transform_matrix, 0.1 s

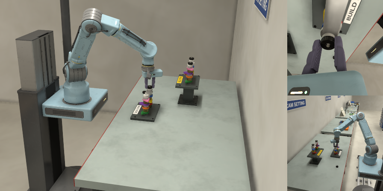R 479 -43 138, 0 0 -100, -90 -44 0, 26. Base. Camera 790 -1773 783, -17 91 -37, 98 20 2
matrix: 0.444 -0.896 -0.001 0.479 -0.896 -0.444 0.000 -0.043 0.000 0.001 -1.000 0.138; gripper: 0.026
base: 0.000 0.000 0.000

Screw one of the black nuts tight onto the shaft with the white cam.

matrix: 0.068 -0.998 -0.001 0.479 -0.998 -0.068 0.000 -0.036 0.000 0.001 -1.000 0.138; gripper: 0.018
